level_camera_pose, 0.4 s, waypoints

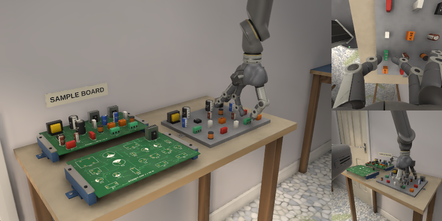R 281 360 963, 0 100 0, -62 0 79, 24, tips 0 -25 175, 30 118 163, 0 23 178, -30 123 158. Base. Camera 404, -1 34 94, 100 2 0
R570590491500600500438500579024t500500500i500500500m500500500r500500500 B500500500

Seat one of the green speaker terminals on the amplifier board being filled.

R570594491500600500438500579011t500506500i500507494m500492500r500501498
